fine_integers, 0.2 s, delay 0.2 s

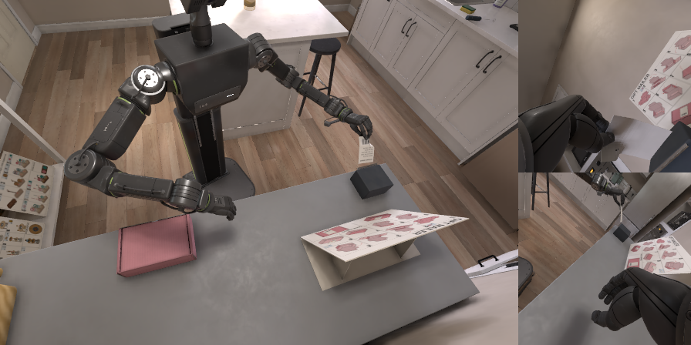R 476 -194 967, -3 -7 -100, 35 94 -8, 19, tips 13 24 105, 17 56 105, 3 55 105, -11 56 102, -23 58 92. L 529 463 995, 88 8 -47, -48 15 -87, 0, tips 13 -33 104, 17 -41 105, 4 -41 105, -10 -37 101, -23 -40 92. Base. Camera 775 -312 1689, -41 36 -84, 58 81 7
47640,-19392,96724,-5491,-30751,1171,1931,1286,2370,10466,1736,5580,10498,324,5541,10497,-1081,5577,10248,-2313,5812,9189,52885,46274,99548,-14455,16007,-7786,0,1288,-3289,10374,1722,-4103,10512,375,-4141,10506,-971,-3711,10094,-2291,-3976,9159,0,0,0

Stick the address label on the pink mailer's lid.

47584,-19799,96667,-5497,-30750,1110,1923,1298,2340,10472,1734,5528,10583,326,5537,10584,-1084,5571,10251,-2317,5795,9188,52814,45839,99771,-14421,16010,-7746,0,1370,-4639,9859,1657,-3310,10216,357,-3597,10203,-972,-3721,10096,-2276,-3930,9145,-1762,-6820,54
